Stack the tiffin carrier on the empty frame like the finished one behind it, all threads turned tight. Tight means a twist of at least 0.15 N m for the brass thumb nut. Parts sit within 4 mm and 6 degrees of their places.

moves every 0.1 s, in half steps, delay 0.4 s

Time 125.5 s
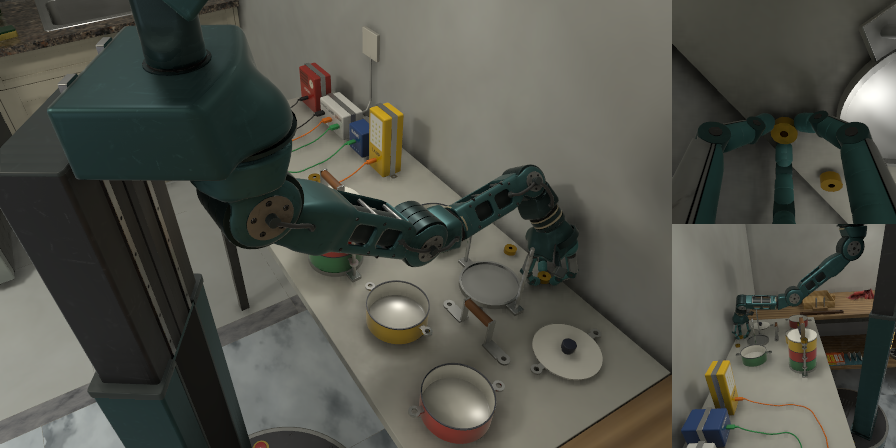C541 R603705448512599506420506560025t500480653i518510652m481511653e527646418

R476416511499492502500
R459404529498484503500
R448406553498474503500
R443412572499468502500
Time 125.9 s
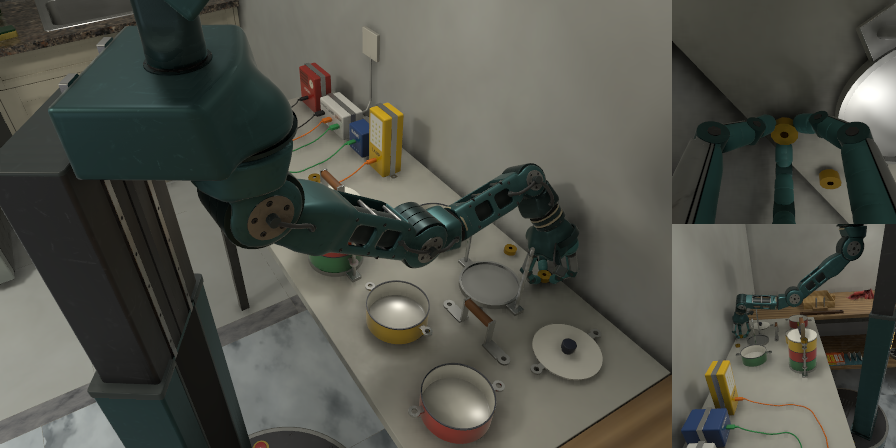C541 R602701448512599507420506560022t500482651i517510651m482510651e526647418

R442420582499464502500
R441428586500462500500
R433440584503462500500
R421452577503462500500
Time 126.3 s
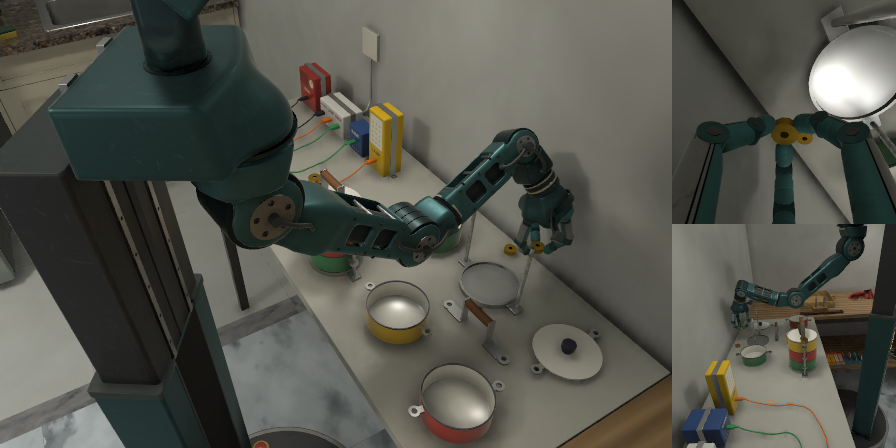C541 R593682456510599507412505548022t500482651i517510651m482510651e523647423

R406486550500462503500
R393522522498462503500
R393550489498466503500
R401564467496470505500
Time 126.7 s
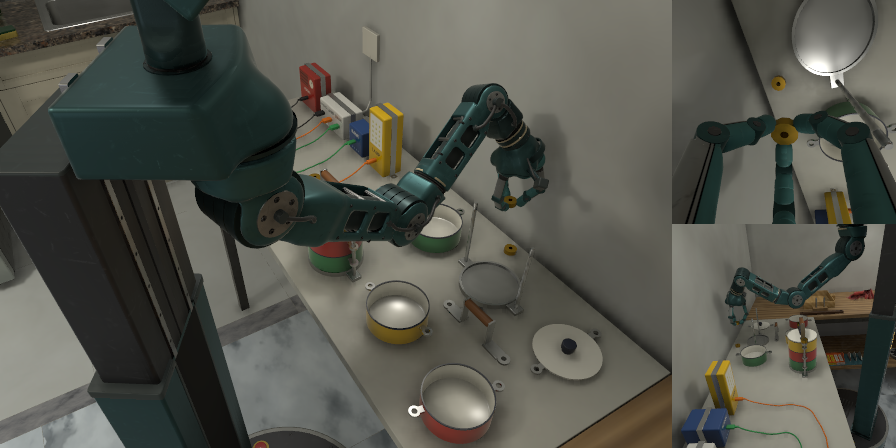C541 R581668472508599509403506525022t500482651i517510651m482510651e519645430

R409572451496470505500
R413572446499470504500
R414574441502470501500
R420572444503470500500
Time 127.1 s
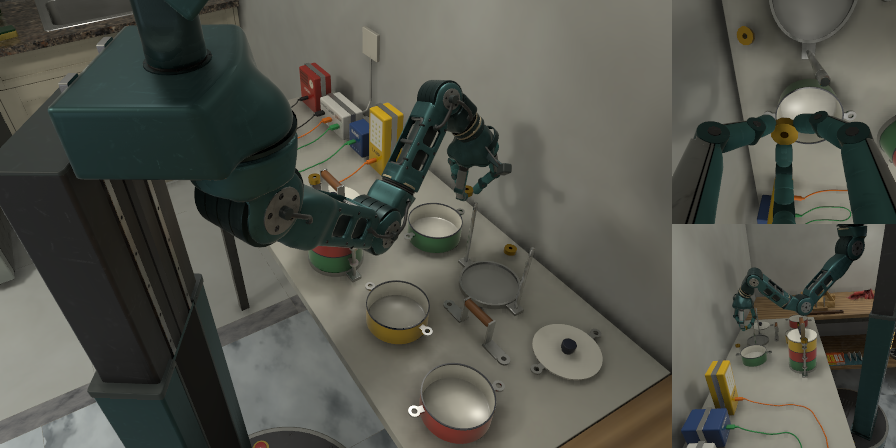C541 R560671478505599510400505498022t500482651i517510651m482510651e507654430

R438568456504474501500
R460562470504482501500
R480548487503492500500
R492530497
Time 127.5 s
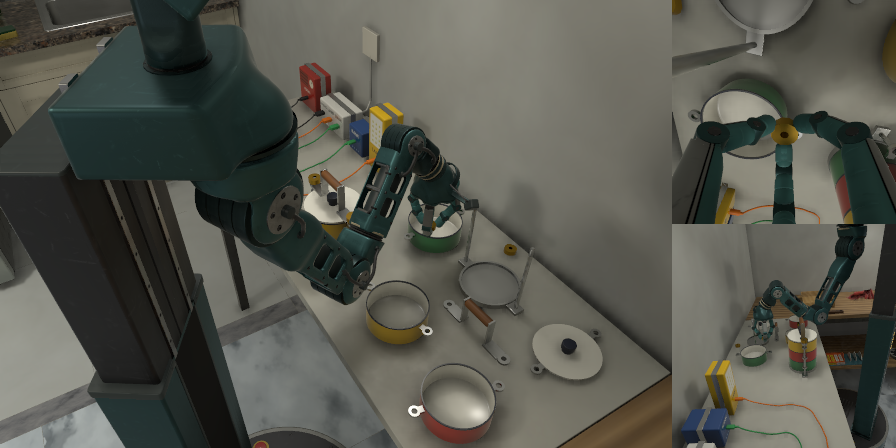C541 R541686467501600510403503476022t500482651i517510651m482510651e493670414

R500514500
hold
hold
hold
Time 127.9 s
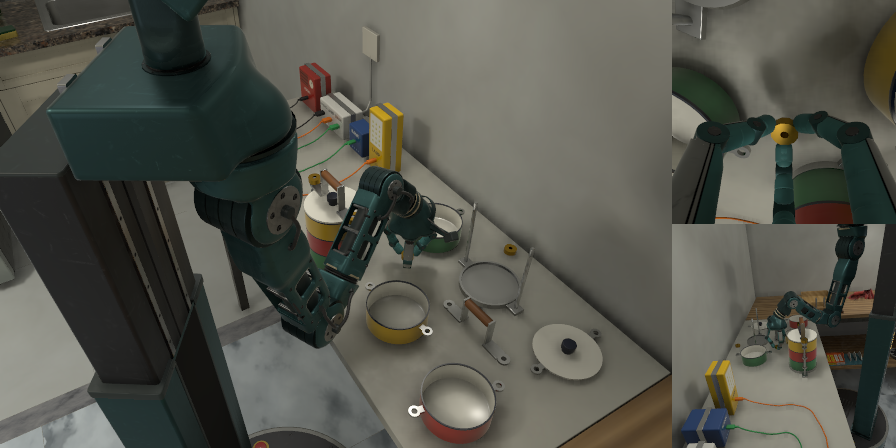C541 R531700460500599513407505463022t500482651i517510651m482510651e482677399

R500508500
R500518503497500500500
R500520503
R500514503
R500508500
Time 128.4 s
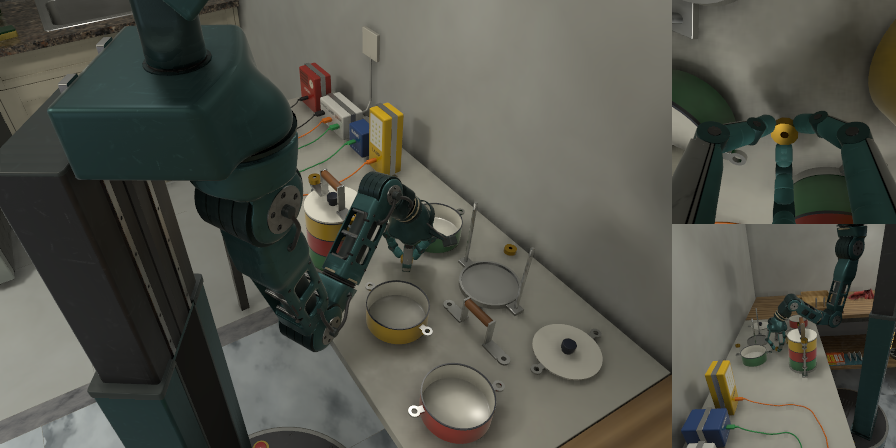C541 R531701460500599512407505463022t500482651i517510651m482510651e482677398

Rt500505498i493495496m507496497
R500500500t500502499i497498499m502499499
Rt500499500i501500500m499500500
Rt500499500i501501500m499501500
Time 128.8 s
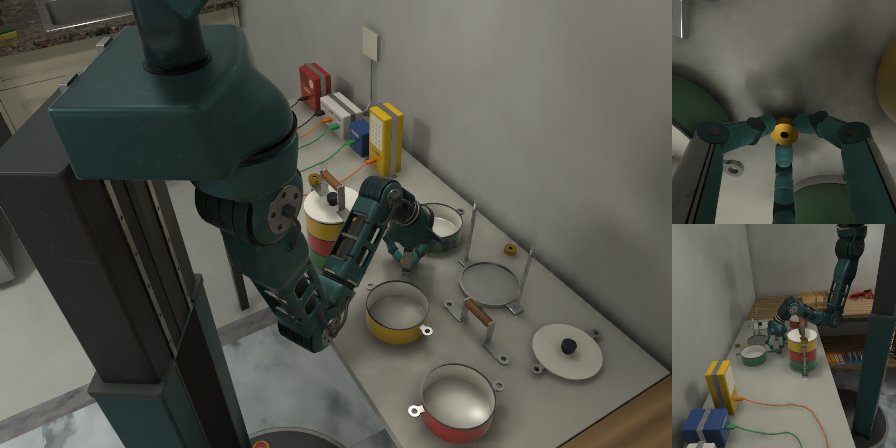C541 R531705460500599511407504463022t500482651i517510651m482510651e482677398

Rt500498500i502501500m499501500
Rt500498500i502501500m498501500
Rt500498500i502501500
R501494498t500497500
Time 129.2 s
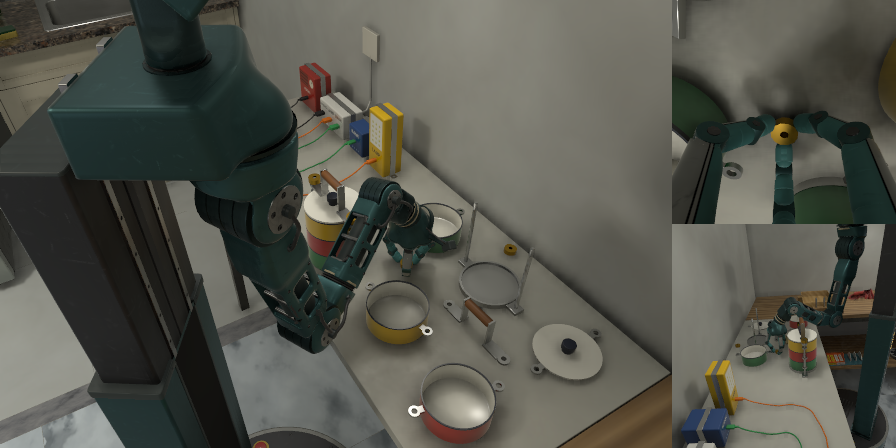C541 R531705460500599511407504463025t500480652i518510652m481511652e482677398

R501468496
R505440497t500496500i503501500m498501500
R526418513503510500500t500496501i504502501m497502501
R551410533503520500500t500496501
R573416553503528500500
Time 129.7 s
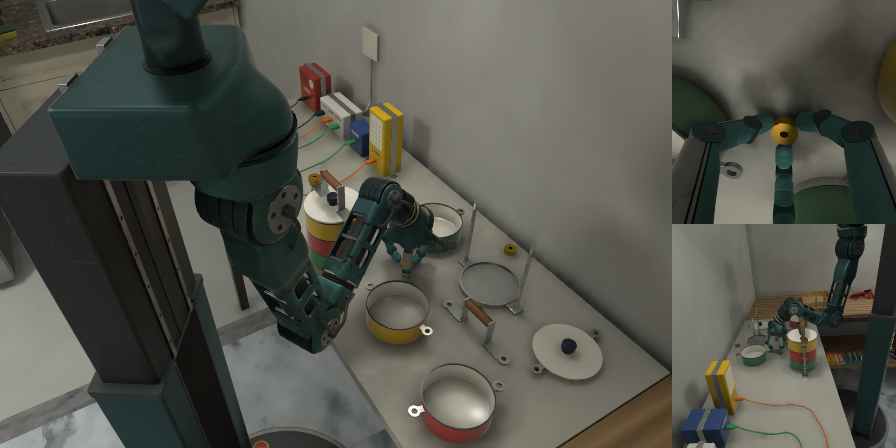C541 R531705460500599511407504463030t500478652i520512652m479512652e482677398

R584426564506532499500
R590430567508534499500
R594430562510536497500
R599432546508540496500
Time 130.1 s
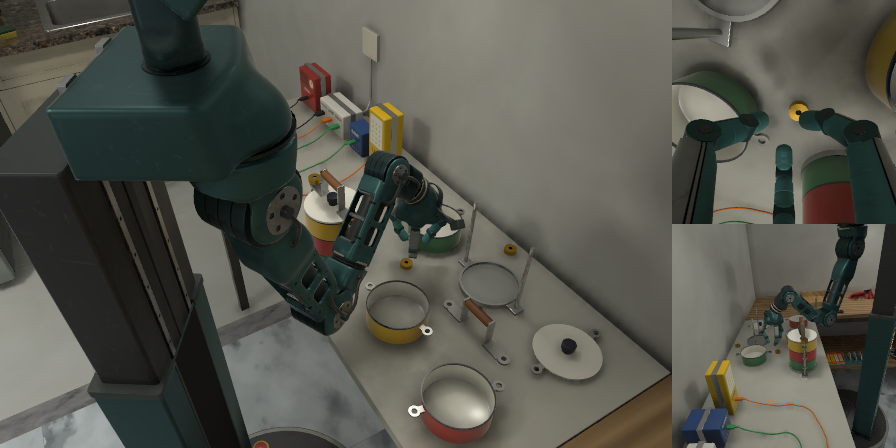C541 R536689463501599513405505470037t500473652i523513652m477513652e489673408

R607438526508546496500
R612462494504550498500
R611492463498554499500
R592538443494552501500
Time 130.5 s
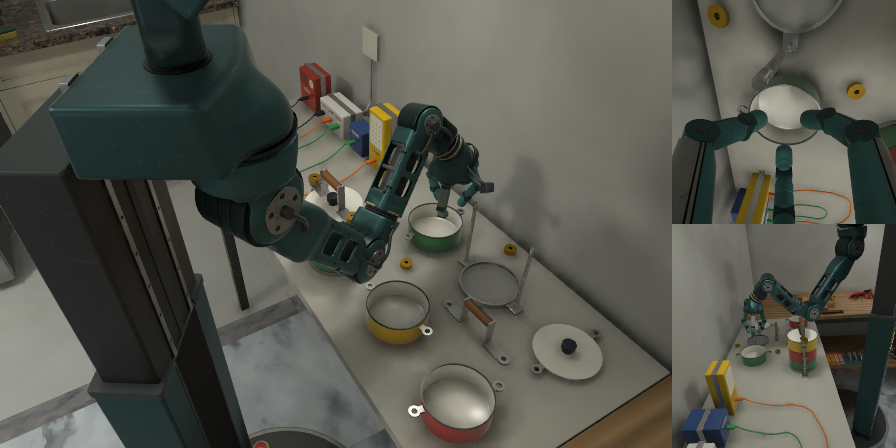C541 R555674477505598517400506495039t500472653i524514653m476514653e504660425

R565576441492546504500
R534606463492532504500
R514614488493518502500
R503600505496508502500
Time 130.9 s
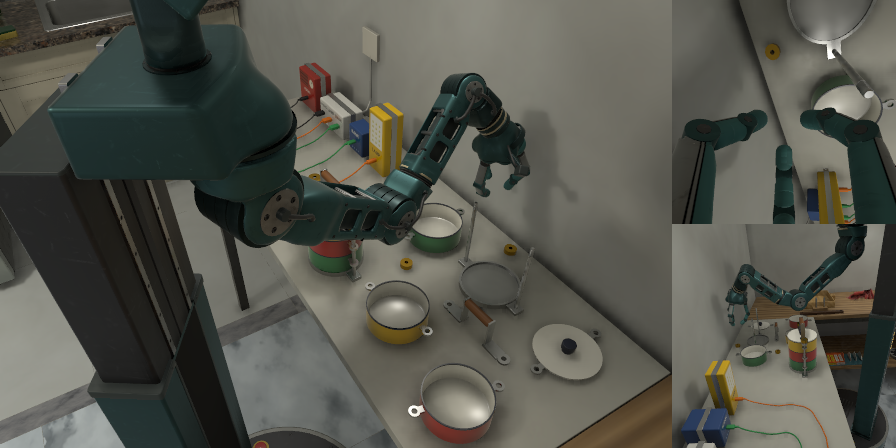C541 R579665477512598516405507531039t500472653i524514653m476514653e517645431

R501572508
R501538506
hold
hold
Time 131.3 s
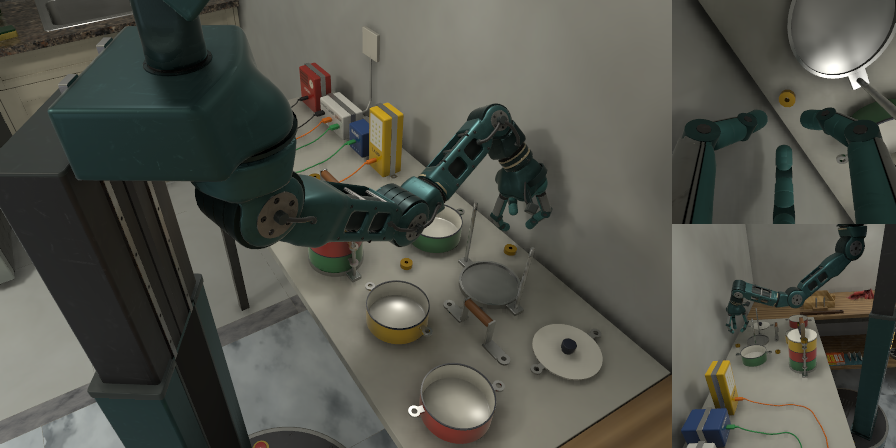C541 R588685468512599508416506553039t500472653i524514653m476514653e520645429

hold
R503520502502510501500
R506540502502520501500t500503500i497498500m503498500
R506548502t500506500i495497500m505497500
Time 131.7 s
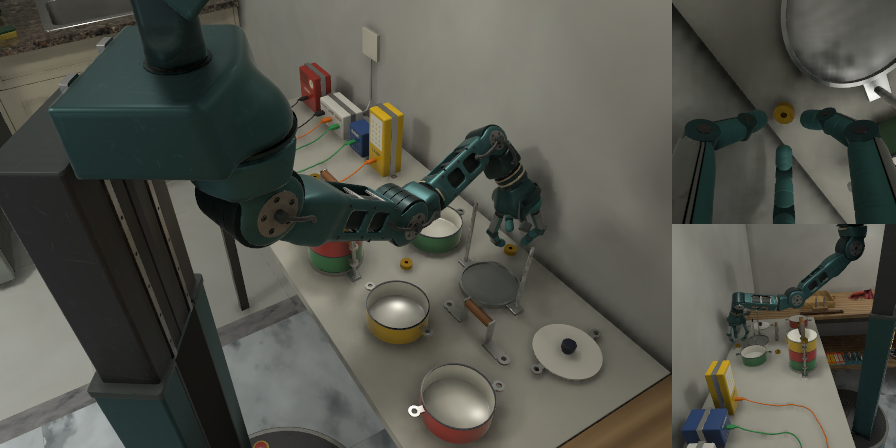C541 R589695469512599507416506554039t500472653i524514653m476514653e520645429

R506540502500506500500
R503524500t500506500i495497500m505497500
Rt500502499i498499499m502499499
R500502500t500505498i494497497m506496497
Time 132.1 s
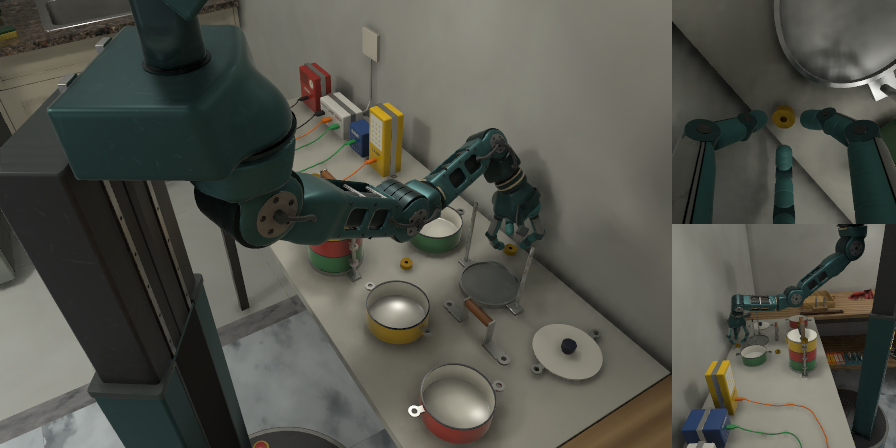C541 R589699470512599507420506560038t500472653i524514653m476514653e521642430

Rt500507496i491495495m510494495
Rt500505499i494497498m506496498
Rt500504499i494496498m506496498
Rt500505498i493496497m507496497
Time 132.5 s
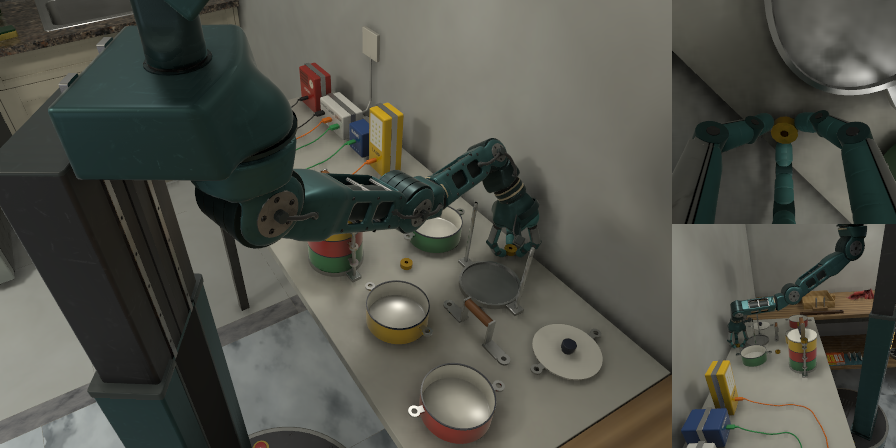C541 R590705470512599506422505562026t500479653i518511653m481511653e522639432

R498492499i492496497e497498498
R498480499e497486498
R500468500i492495496m508496496e498470499
R500456500e498464499
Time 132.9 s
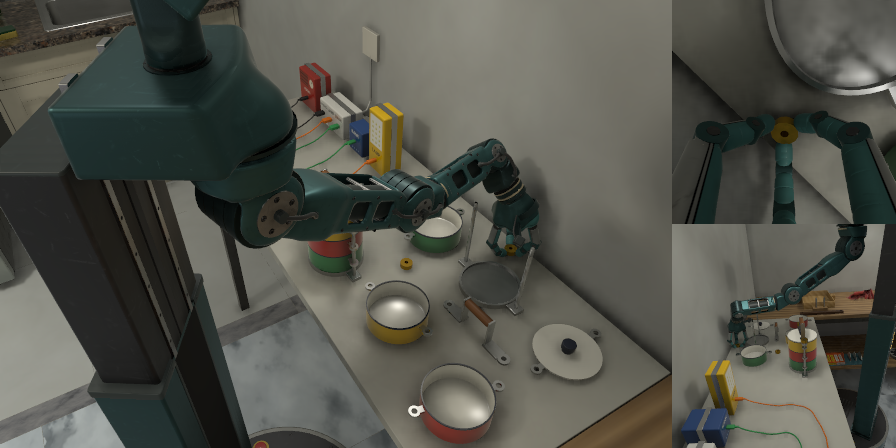C541 R590705470512599506422506562023t500481652i517510652m483510652e522639432

R500448500e498464499
R500454500t500506498e498464499
R498464499e498464499
R500462500e498462499
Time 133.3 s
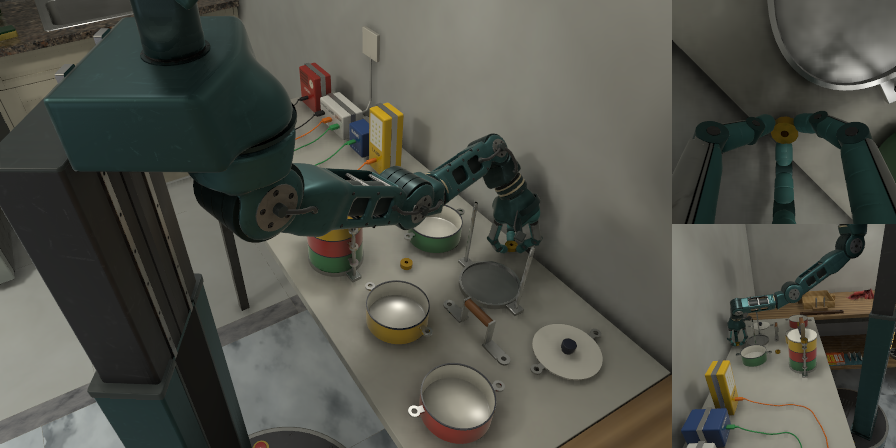C541 R590701470512599506422505562022t500481652i517510652m483510652e522636431

R500462500e498462499
R500462500i491495496m509495496e500462500
R500464500e500462500
R500462500e498464499
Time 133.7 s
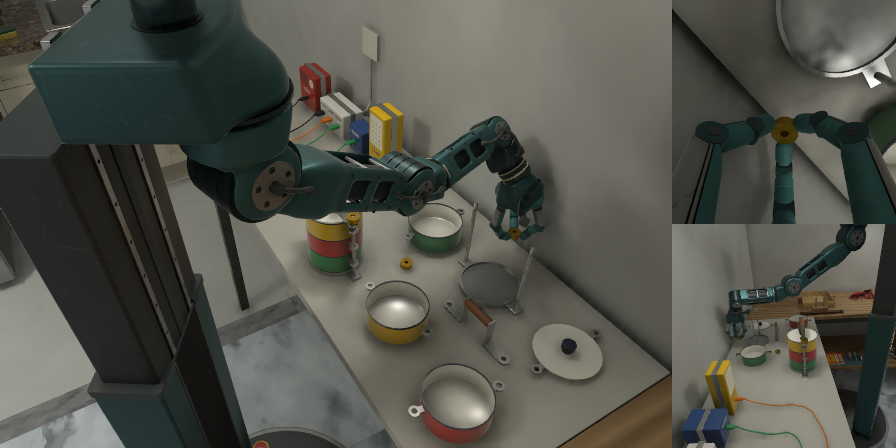C541 R590691470512599506422505562022t500481652i517510652m483510652e522628431

R500464500e498464499
R500464500e498464499
R500466500e500464500
R500464500e498464499
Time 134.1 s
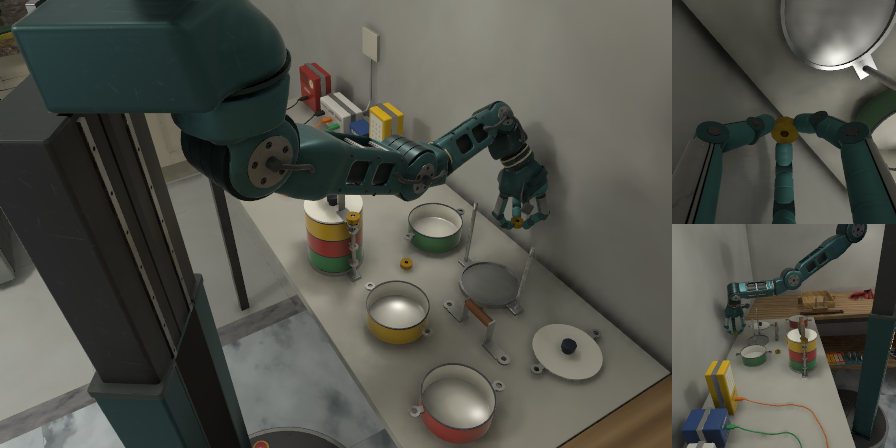C541 R590683470512599506422505562022t500481652i517510652m483510652e522620431

R500466500t500507497i490494495e498464499
R500466497m510495496e498464499
R500468497e500460500
R500478500e500462500
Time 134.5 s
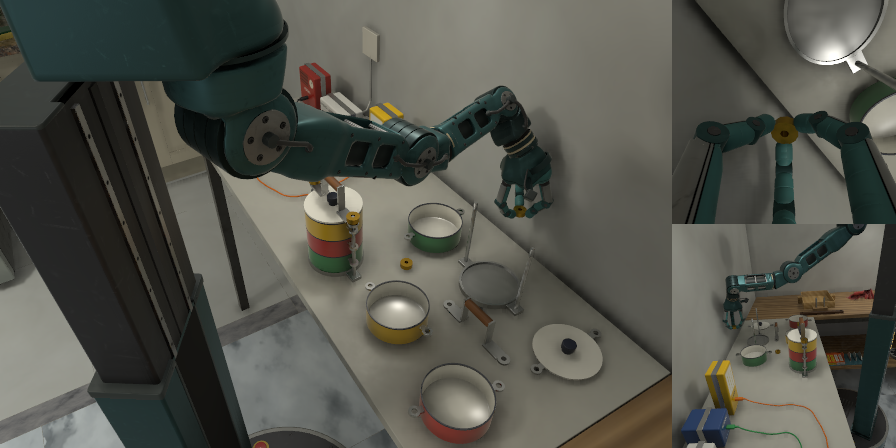C541 R590676470512599506422506562022t500481652i517510652m483510652e522613431

Rm510495495e502478501
hold
hold
hold
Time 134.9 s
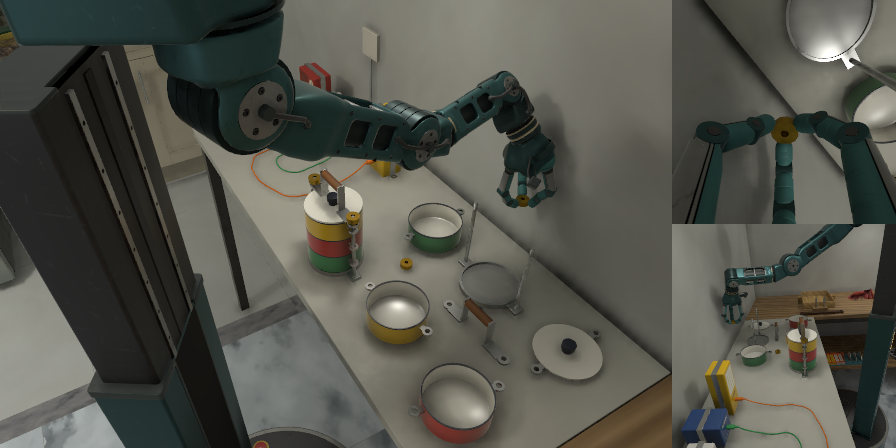C541 R590669470512599506422506562022t500481652i517510652m483510652e522605431

hold
R495502493506516499500
R493506487512536502500
R491510483516554505500
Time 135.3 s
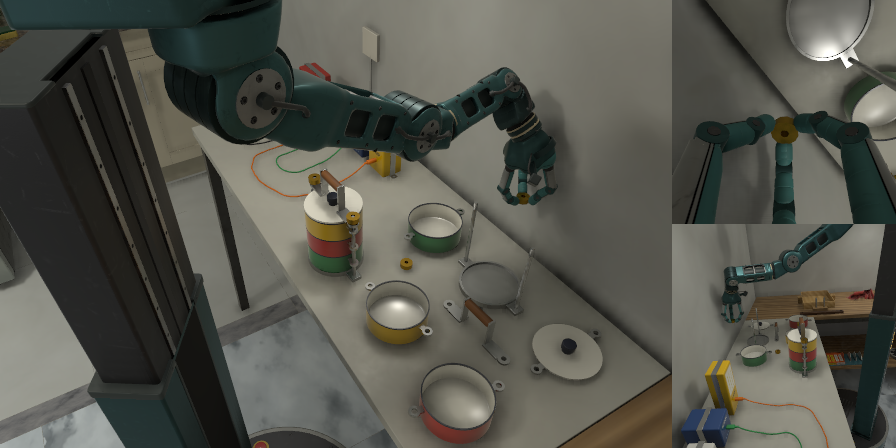C541 R590668470512599506422506562022t500481652i517510652m484510652e522602432

R488512483519566505500
R487516482520572503500
R486518479522574505500
R486518479521574506500
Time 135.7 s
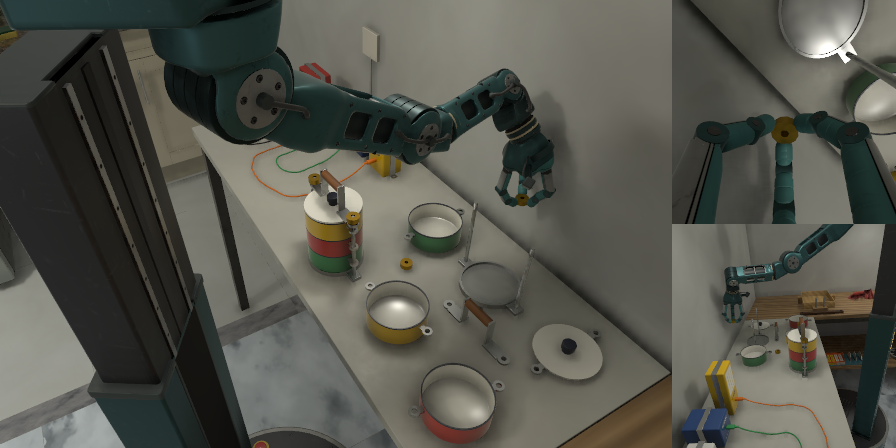C541 R589669469513599509430503571022t500481652i517510652m484510652e522603431

R486520479518574507500
R486520479517576508500
R485520478517576511500
R480522477514576514500
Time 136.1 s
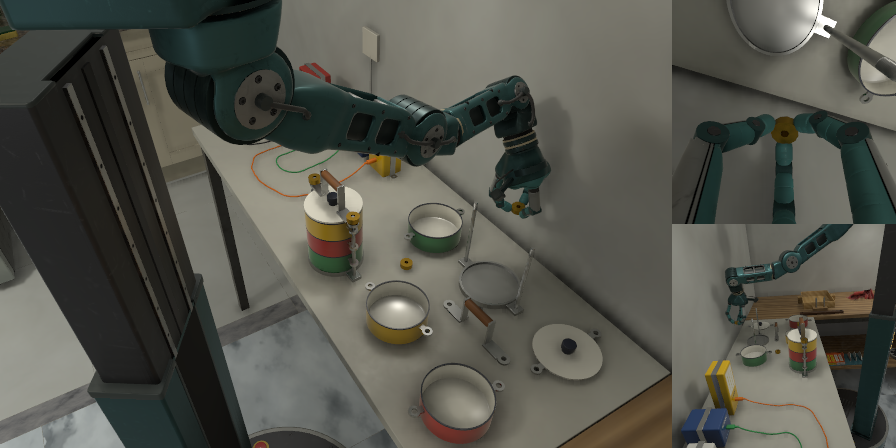C541 R586672465517597518481486597022t500481652i517510652m484510652e524603428

R480522477514574514500
R479522478515574517500
R479520478513574518500m510496496
R481518479512574520500m510496496
